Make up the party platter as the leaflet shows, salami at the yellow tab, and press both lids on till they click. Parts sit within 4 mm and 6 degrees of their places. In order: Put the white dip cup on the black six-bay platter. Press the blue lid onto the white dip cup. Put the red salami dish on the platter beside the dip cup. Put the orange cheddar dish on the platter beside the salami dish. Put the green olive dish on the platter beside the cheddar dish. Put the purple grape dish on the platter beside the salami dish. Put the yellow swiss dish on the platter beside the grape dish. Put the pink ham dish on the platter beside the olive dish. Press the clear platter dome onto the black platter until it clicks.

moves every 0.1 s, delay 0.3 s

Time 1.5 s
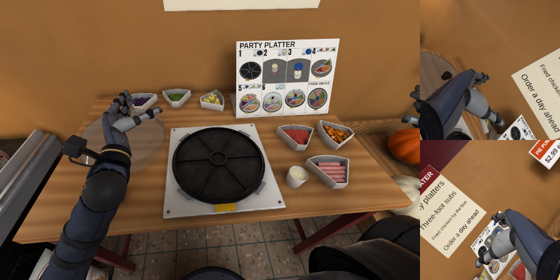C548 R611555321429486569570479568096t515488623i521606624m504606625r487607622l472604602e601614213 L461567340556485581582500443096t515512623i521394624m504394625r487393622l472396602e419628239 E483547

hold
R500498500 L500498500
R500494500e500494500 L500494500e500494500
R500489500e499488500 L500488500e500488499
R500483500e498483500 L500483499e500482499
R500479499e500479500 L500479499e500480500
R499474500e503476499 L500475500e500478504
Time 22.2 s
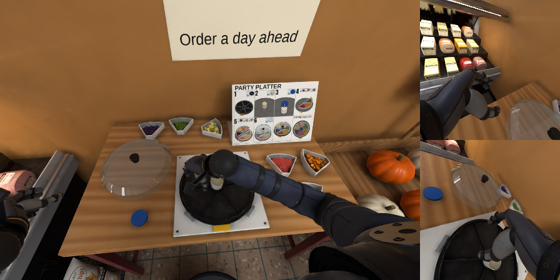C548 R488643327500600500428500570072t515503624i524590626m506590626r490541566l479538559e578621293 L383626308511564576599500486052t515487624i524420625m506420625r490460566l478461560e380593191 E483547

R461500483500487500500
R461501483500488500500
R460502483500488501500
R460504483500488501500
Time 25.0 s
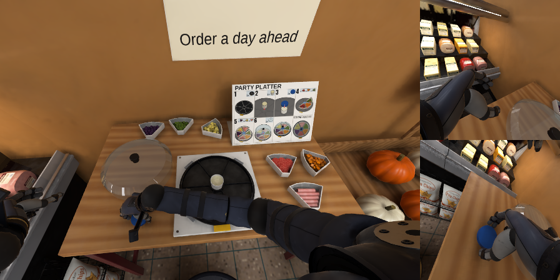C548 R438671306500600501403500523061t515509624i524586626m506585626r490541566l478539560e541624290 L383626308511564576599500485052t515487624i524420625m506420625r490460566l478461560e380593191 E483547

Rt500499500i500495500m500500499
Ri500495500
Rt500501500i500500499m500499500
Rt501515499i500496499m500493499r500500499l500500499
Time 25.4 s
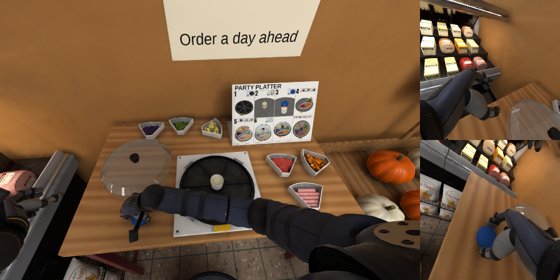C548 R438671306500600501403500523055t515510624i524581626m506582626r490541566l478539560e541624290 L383626308511564576599500485052t515487624i524420625m506420625r490460566l478461560e380593191 E483547

R501499500t502528496i499489499m500487498r500500497l501500497
R501493500t502536492i498483498m500482496e501497505
R501485500m499482495r500500497l501501497
R503473501500501500500t502533490i499482496m499481495r500500497l501500498
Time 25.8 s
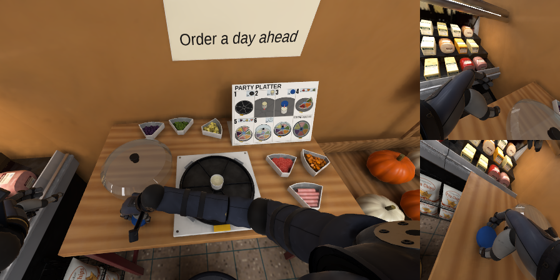C548 R438671306500600501403500523053t516513624i524580625m506581625r490541565l479539558e541624290 L383626308511564576599500485052t515487624i524420625m506420625r490460566l478461560e380593191 E483547

R508460504500502500500r500500497l500500498
R521459509500506500500t504535490r500500497l500500498
R534465515499510500500
R545477519499514500500i498486497m500484496r500501497l500501498
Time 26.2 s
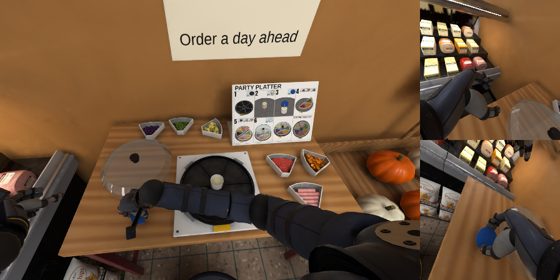C548 R440659307500600501403499525043t514516625i524574625m506576625r490541561l479539555e543622294 L383627308512564576599499485052t515487624i524420625m506420625r490460566l478461560e380593191 E483547

R553489523500516500500
R557497524500517499500
R557500524499517499500r499501498l500501498
R556501525500517499500
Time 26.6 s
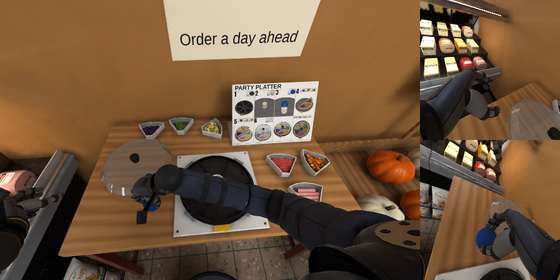C548 R459648315499600501410499543043t515516625i524574625m506576625r490541558l479540553e558623295 L383626308512564576599499485052t515487624i524420625m506420625r490460566l478461560e380593191 E483547

R556502525500517500500e545494492
R556504524500518500500e545492490
R556506524500517499500
R552508523500516499500
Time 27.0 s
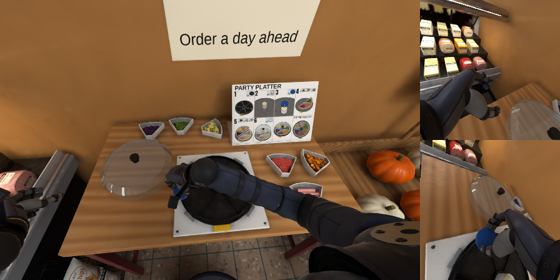C548 R484648325499600500424499565043t515516625i524574625m506576625r490542556l478541551e578622291 L383626308512564576599499485052t515487624i524420625m506420625r490460566l478461560e380593191 E483547

R546508520500514500500t505536489r500501499
R534506514500510500500
R521502509500506499500
R509500504500503499500
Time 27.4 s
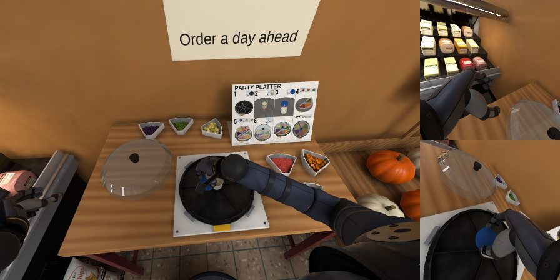C548 R506651335499600500442499582044t515516625i524574625m506576625r490542556l478541551e595618285 L383626308512564576599500485052t515487624i524420625m506420625r490460566l478461560e380593191 E483547

R502500501
hold
hold
R498503502t505539487i498484496m499483495
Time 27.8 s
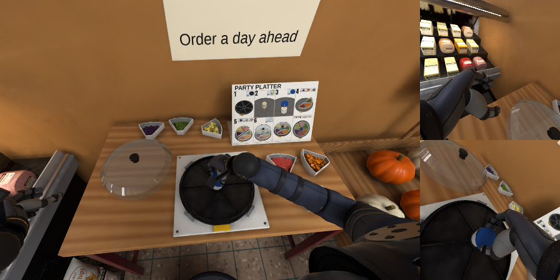C548 R512652337499600500447499585044t516516625i524574625m506576625r490543556l478541551e599616284 L383626308511564576599500485052t515487624i524420625m506420625r490460566l478461560e380593191 E483547

R496505504t505540486
R496507504i497483496
R497508503m500482495
R499508501
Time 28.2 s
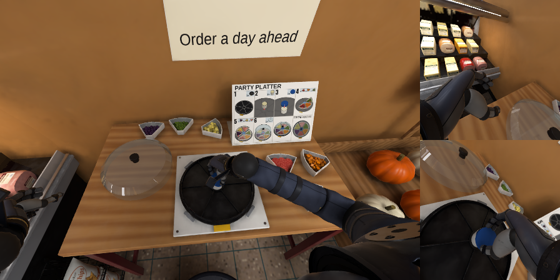C548 R511653338500600500447500585044t516516625i524574625m506576625r490543556l478541551e597617284 L383626308511564576599500485052t515487624i524420625m506420625r490460566l478461560e380593191 E483547

R500508500
R501509500
R501513500
R501515500
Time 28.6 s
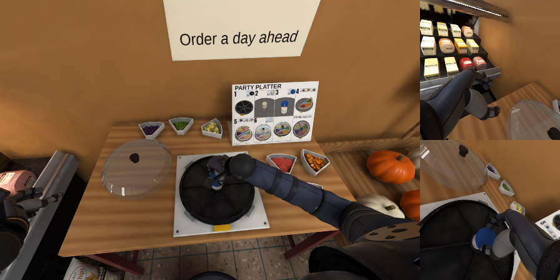C548 R510655339499600501447499585044t516516625i523574625m506576625r490543556l478541551e596618284 L383626308511564576599500485052t515487624i524420625m506420625r490460566l478461560e380593191 E483547

R501517500t503539487i499482496m499481494
hold
R502517500
hold
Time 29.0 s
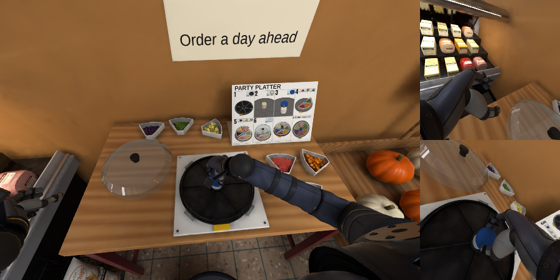C547 R510656340500600500447500585044t515515624i523574625m506575625r490543556l478541551e596618285 L383626308511564576599500485052t515487624i524420625m506420625r490460566l478461560e380593192 E483547

hold
R503514501
R503512501
R502507501
R502501501
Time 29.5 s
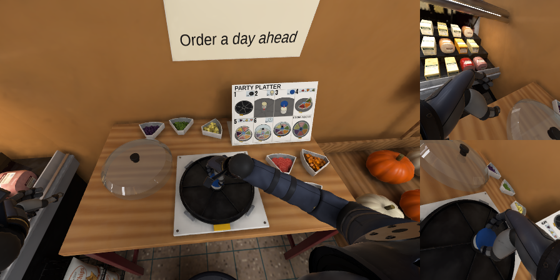C547 R510656340500600500447500585043t514515624i524572625m505574625r490543556l478541551e596618286 L383626308511564576599500485052t515487624i524420625m506420625r490460566l478461560e380593192 E483547

R502495501
R502490500
R501490499
R500493499
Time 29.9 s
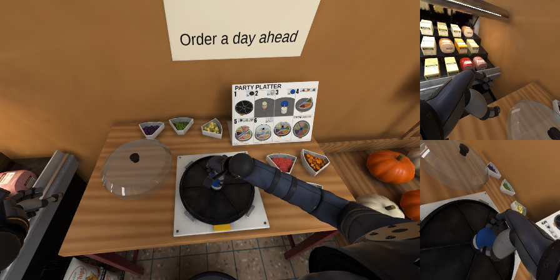C548 R511655339500600499447501585043t515515624i524572625m505574625r490543556l478541551e596617284 L383626308511564576599500485052t515487624i524420625m506420625r490460566l478461560e380593191 E483547

hold
hold
R500500501
hold
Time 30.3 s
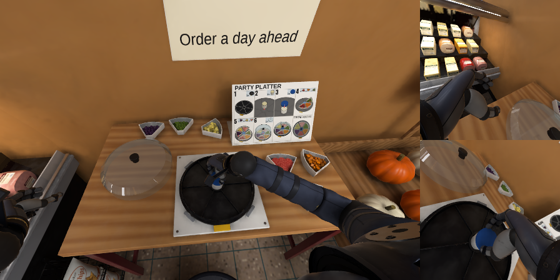C548 R511652339500600500447500585043t515515624i524572625m505574625r490543556l478541551e597617285 L383626308511564576599500485052t515487624i524420625m506420625r490460566l478461560e380593191 E483547

hold
R499503500
R498506501
R499509500
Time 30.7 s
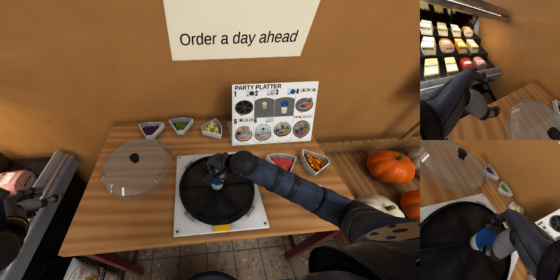C548 R511652339500600500447500585043t515515624i524572625m505574625r490543556l478541551e597617285 L383626308511564576599500485052t515487624i524420625m506420625r490460566l478461560e380593191 E483547

R500509500
R500508500
R500507500
R500509499
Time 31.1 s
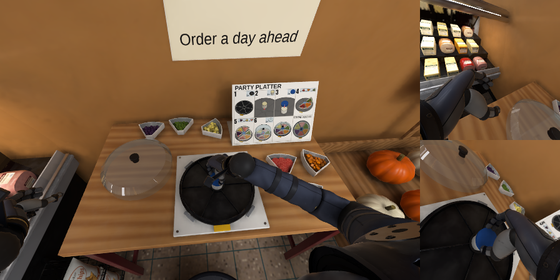C548 R510655339500600500447500585043t515515624i524572625m505574625r490543556l478541551e596618284 L383626308511564576599500485052t515487624i524420625m506420625r490460566l478461560e380593191 E483547

R500512500
R501514500
R501516500
hold
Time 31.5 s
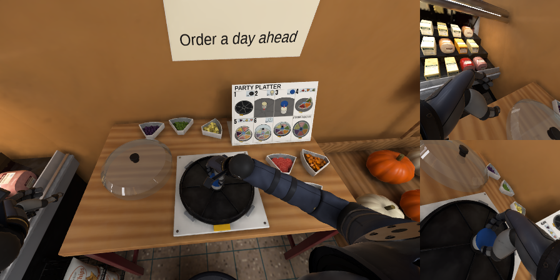C547 R510656340500600501447499585043t513515624i524572625m506574625r490543556l478541551e595618285 L383626308511564576599500485052t515487624i524420625m506420625r490460566l478461560e380593192 E483547

hold
R502516501
hold
hold
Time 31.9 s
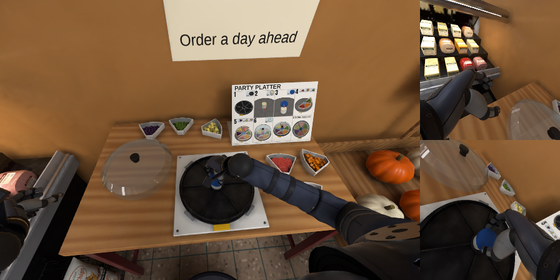C547 R510656340500600500447500585043t512515624i524572625m505574625r490543556l478541551e595618286 L383626308511564576599500485052t515487624i524420625m506420625r490460566l478461560e380593192 E483547

hold
R502514500
R502511500
R502506501
R502500501
R501495500
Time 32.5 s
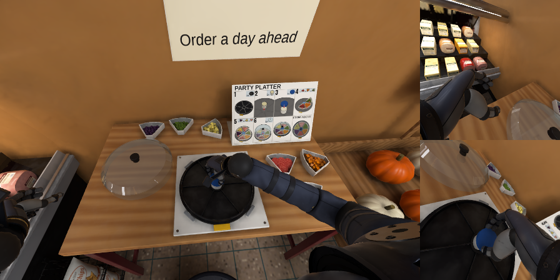C547 R510656340500600500447501585043t512515624i524572625m506574625r490543556l478541551e595618286 L383626308511564576599500485052t515487624i524420625m506420625r490460566l478461560e380593192 E483547

R501490500
R500490499
R500493499
R500497500
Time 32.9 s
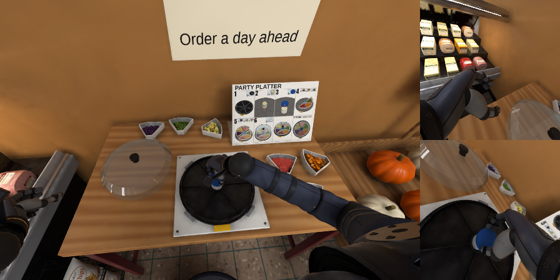C548 R510654339500600500447500585043t514515624i524572625m506574625r490543556l478541551e596617284 L383626308511564576599500485052t515487624i524420625m506420625r490460566l478461560e380593190 E483547

Rt504540488
hold
hold
R500503500
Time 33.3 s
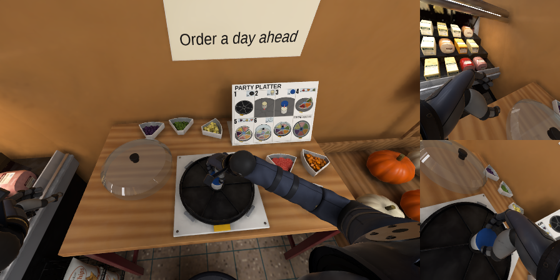C548 R510652339500600500447500585043t514515624i524572625m506574625r490543556l478541551e596617285 L383626308511564576599500485052t515487624i524420625m506420625r490460566l478461560e380593191 E483547

R499507500
R499509500
R500509500
R500508499
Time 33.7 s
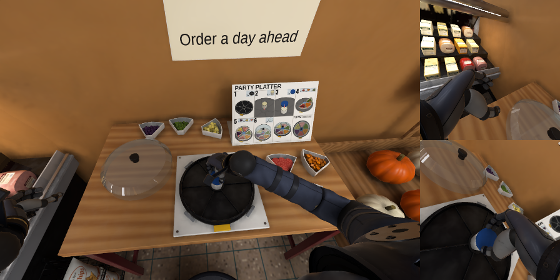C548 R510653339500600500447499585043t513515624i524572625m506574625r490543556l478541551e596618285 L383626308511564576599500485052t515487624i524420625m506420625r490460566l478461560e380593191 E483547

R500507499
R501509500
R501512500
R501514500
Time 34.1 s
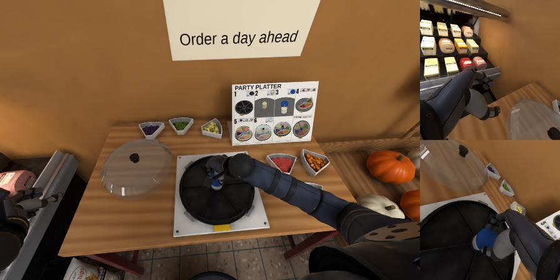C548 R510656339499600500447499585043t512515624i524572625m506575625r490543556l478541551e595618284 L383626308511564576599500485052t515487624i524420625m506420625r490460566l478461560e380593191 E483547

R501516501e502500497
R502516501
hold
hold
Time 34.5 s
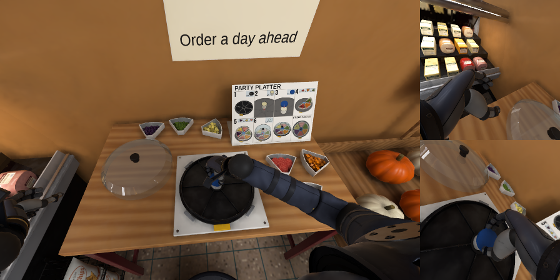C547 R509656340500600500447500585043t510515624i524571625m506575625r490543556l478541551e595618286 L383626308511564576599500485052t515487624i524420625m506420625r490460566l478461560e380593192 E483547

hold
R502514501
R502511501
R502506500
R502500500
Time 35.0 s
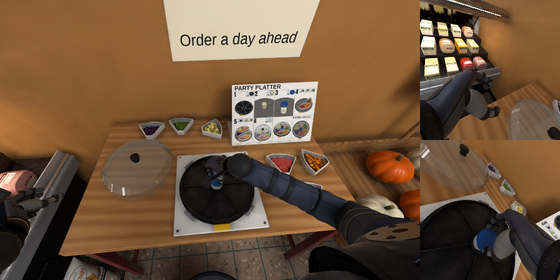C547 R510656340500600500447500585043t510515624i524571625m506575625r490543556l478541551e595618286 L383627308511564576599500485052t515487624i524420625m506420625r490460566l478461560e380593192 E483547

R502494501
R501490500
R500490499
R500493500
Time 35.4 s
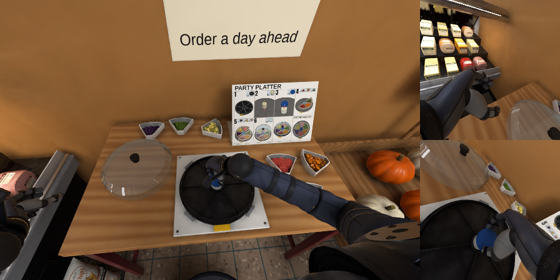C548 R510655339500600499447501585043t512515624i524571625m506574625r490543556l478541551e596617285 L383627308511564576599500485052t515487624i524420625m506420625r490460566l478461560e380593190 E483547

hold
hold
hold
hold
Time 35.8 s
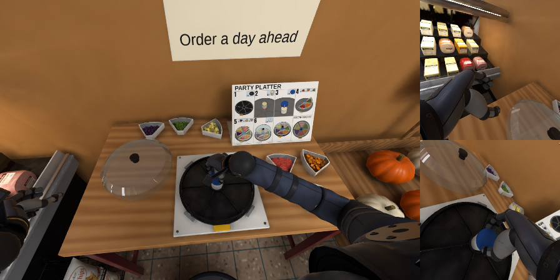C548 R510652339500600500447500585043t512515624i524571625m506574625r490543556l478541551e596617286 L383626308511564576599500485052t515487624i524420625m506420625r490460566l478461560e380593191 E483547

R500500500498500500500
R500500501496500499500
R499501502493500498500
R499503503491500498500
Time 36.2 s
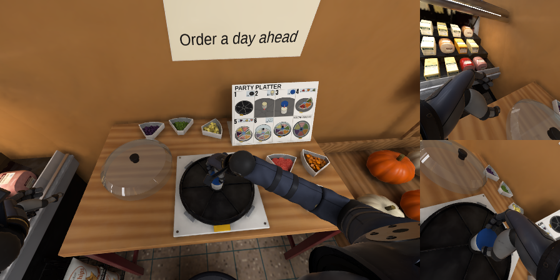C548 R510652339500600500447500585043t512515624i524571625m506574625r490543556l478541551e596617286 L383627308511564576599500485052t515487624i524420625m506420625r490460566l478461560e380593191 E483547

R499502503492500498500
R500501501494500498500
hold
R500500500t505540488
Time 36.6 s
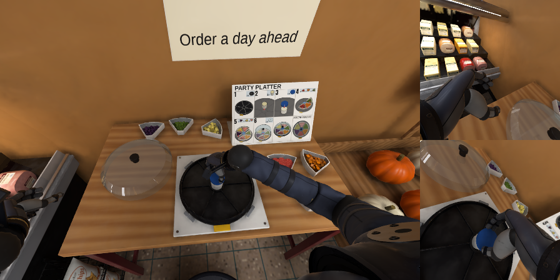C548 R510653340502599489447511584043t512515624i524571625m506574625r490543556l478541551e593616290 L383627308511564576599500485052t515487624i524420625m506420625r490460566l478461560e380593190 E483547

hold
hold
R500502500
R500504500
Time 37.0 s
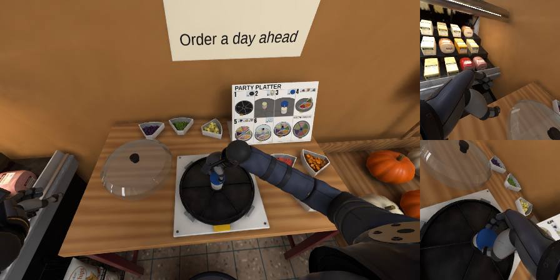C548 R510653340504599485448514584043t511515624i524571625m506574625r490543556l478541551e592616290 L383627308511564576599500485052t515487624i524420625m506420625r490460566l478461560e380593191 E483547

R500506500
R500508500
R500508500
R500506500
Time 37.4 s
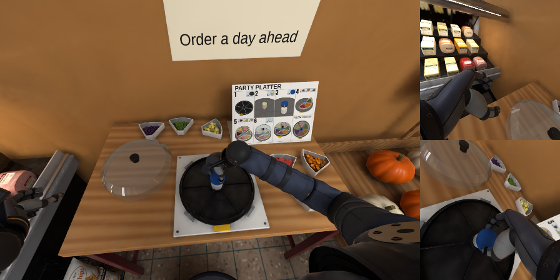C548 R510654340503599485447514584043t511515624i524571625m506575625r490543556l478541551e592616290 L383627308511564576599500485052t515487624i524420625m506420625r490460566l478461560e380593191 E483547

R501507500
R501510500
R501511500
R501512500t505541488m500484496
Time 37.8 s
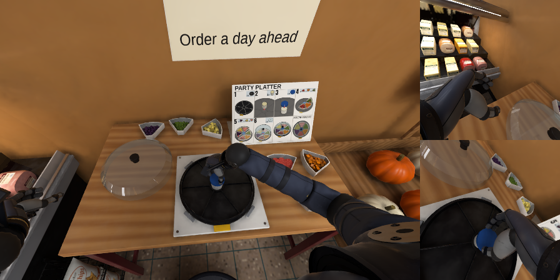C548 R510657340503599486447514584043t511514624i524571625m506574624r490543556l478541551e592617289 L383627308511564576599500485052t515487624i524420625m506420625r490460566l478461560e380593191 E483547

Rt508542487m500484495
hold
hold
R501509499
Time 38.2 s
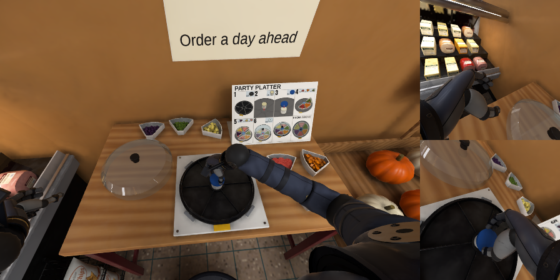C547 R510657341503599486448514584043t510513624i524570624m506573624r490543556l478541551e591617290 L383627308511564576599500485052t515487624i524420625m506420625r490460566l478461560e380593192 E483547

R502506499
R502501499
R502496498
R501493498
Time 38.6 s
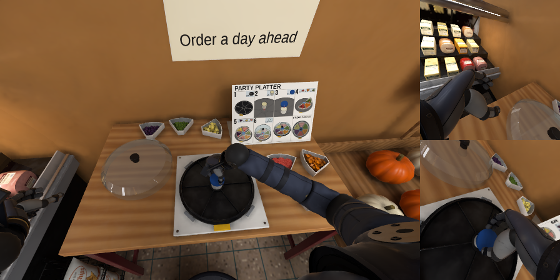C548 R510657341504599486447514584043t511513624i524570624m506573623r490543556l478541551e591617290 L383627308511564576599500485052t515487624i524420625m506420625r490460566l478461560e380593191 E483547

R500492499t506541488i498485496
R500495500
hold
hold
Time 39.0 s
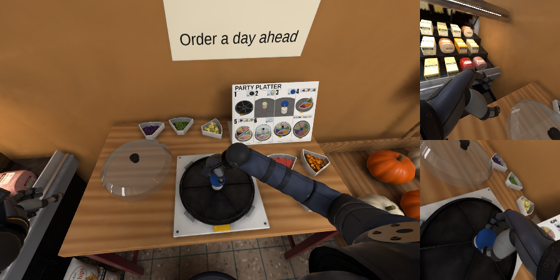C548 R510655340503599485447514584043t512514624i524571625m506574624r490543556l478541551e592617290 L383627308511564576599500485052t515487624i524420625m506420625r490460566l478461560e380593190 E483547

R500502500
R500504500
R500506500
R500505500
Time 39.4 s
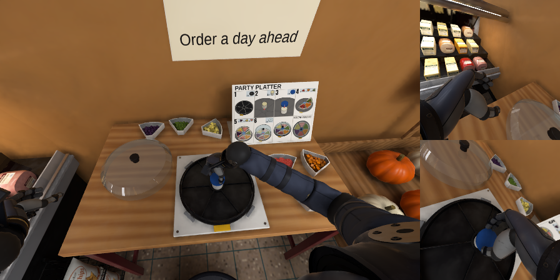C548 R510654340503599485448514584043t512514624i524571625m506574624r490543556l478541551e592617290 L383627308511564576599500485052t515487624i524420625m506420625r490460566l478461560e380593190 E483547

R500503500
Rt505541488m499483495
hold
hold
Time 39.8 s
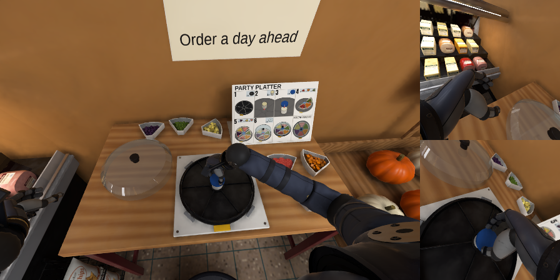C548 R510657340504599485447514584043t512514624i524571625m506574624r490543556l478541551e592617289 L383627308511564576599500485052t515487624i524420625m506420625r490460566l478461560e380593191 E483547

hold
R500500500t503531493i498489497m500487496
R500499500t501511499i499496499m500495499
R500498500t500499500i500501500m500501500
Rt500498500i500502500m500502500
Rt500497500i500504500m500504500
